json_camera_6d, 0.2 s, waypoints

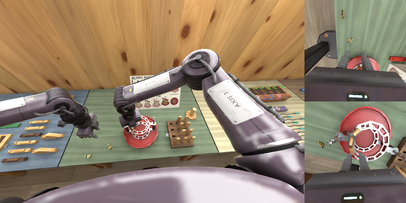R -120 153 631, -1 62 78, 91 -32 26, 21. L -314 174 570, 0 61 79, -7 -79 61, 34. Base. Camera 777, 0 -62 -79
{"right": {"position": [-0.120, 0.153, 0.631], "rotation": [-0.412, -0.714, 0.566, 0.911, -0.316, 0.265], "gripper": 0.021}, "left": {"position": [-0.314, 0.174, 0.570], "rotation": [-0.997, 0.058, -0.043, -0.072, -0.788, 0.611], "gripper": 0.034}, "base": [0.000, 0.000, 0.000]}

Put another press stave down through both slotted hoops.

{"right": {"position": [-0.084, 0.157, 0.624], "rotation": [-0.171, -0.771, 0.613, 0.985, -0.126, 0.115], "gripper": 0.029}, "left": {"position": [-0.314, 0.174, 0.570], "rotation": [-0.997, 0.058, -0.043, -0.072, -0.788, 0.611], "gripper": 0.034}, "base": [0.000, 0.000, 0.000]}
